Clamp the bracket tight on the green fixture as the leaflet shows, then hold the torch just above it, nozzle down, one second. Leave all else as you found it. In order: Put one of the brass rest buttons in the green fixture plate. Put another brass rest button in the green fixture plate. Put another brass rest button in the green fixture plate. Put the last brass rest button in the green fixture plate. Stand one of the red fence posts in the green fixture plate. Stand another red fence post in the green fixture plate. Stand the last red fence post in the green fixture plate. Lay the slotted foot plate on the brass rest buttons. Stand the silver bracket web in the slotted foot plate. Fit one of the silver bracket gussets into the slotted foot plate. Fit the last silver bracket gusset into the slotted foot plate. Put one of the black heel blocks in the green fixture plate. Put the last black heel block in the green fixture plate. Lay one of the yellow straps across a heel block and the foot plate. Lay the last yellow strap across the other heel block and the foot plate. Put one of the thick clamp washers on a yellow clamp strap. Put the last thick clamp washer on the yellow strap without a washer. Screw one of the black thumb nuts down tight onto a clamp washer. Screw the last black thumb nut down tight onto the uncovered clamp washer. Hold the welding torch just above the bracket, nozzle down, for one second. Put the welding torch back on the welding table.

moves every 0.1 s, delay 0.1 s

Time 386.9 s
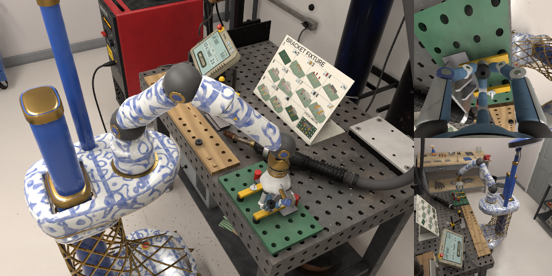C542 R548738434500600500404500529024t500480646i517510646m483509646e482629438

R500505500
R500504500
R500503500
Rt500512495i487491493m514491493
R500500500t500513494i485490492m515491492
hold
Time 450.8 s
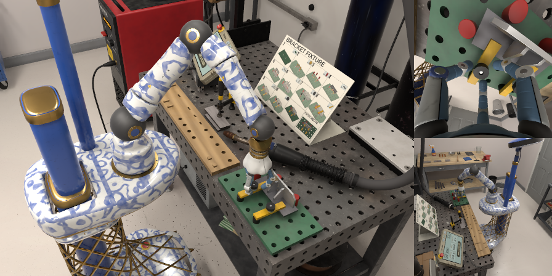C542 R537741456500600499555499417043t500471647i526514647m474515647e488628497

R499500500501440500500
R499500500501440500500
R500500501500440500500e496494483
R500500501500440500500
R500500501500440500500
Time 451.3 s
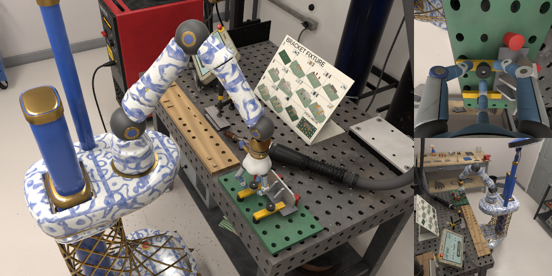C542 R537741456501600500598500522043t500471647i526514647m474515647e485623485

R500499500501441500500
R500499500501440501500
R500500500500439500500e498497485
R500500500500440500500
R500500500501439500500
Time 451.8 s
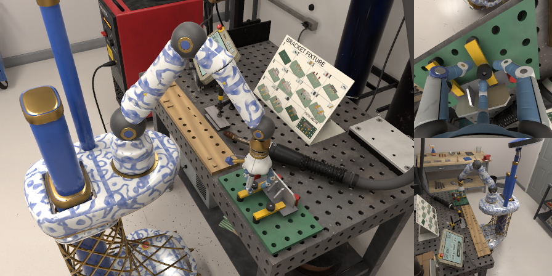C542 R537741456500600500537500593043t500471647i526514647m474515647e484621477

R500500500501440500500
R500500500501440499500
R500499501500443499500
R500499500500465500500
R500500500500486500500
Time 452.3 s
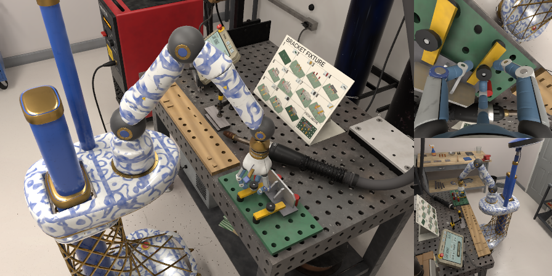C542 R537741456500600500436500577043t500471647i526514647m474515647e483620468

hold
hold
R499499500500502500500t500503500i497499500m503498500
Rt500505500i495498500m505497500
R500500500500503500500t500505500m505497500
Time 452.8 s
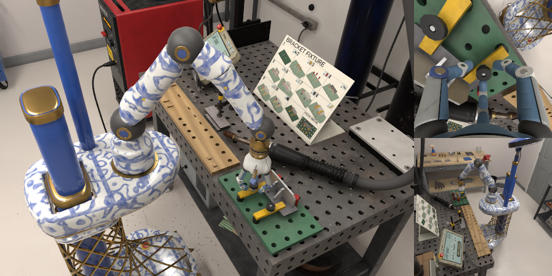C542 R537741456500600500428500569042t500471647i525514647m475515647e482619468

R500500500500505500500t500505500i495497500m505497500
R500500500500507500500t500505500i496497500m505497500
R500500500500510500500t500505500i495497500m505497500e501501506
R500500500500515500500t500505500i495497500m501499499
R500500500500523500500t500505500i499500500
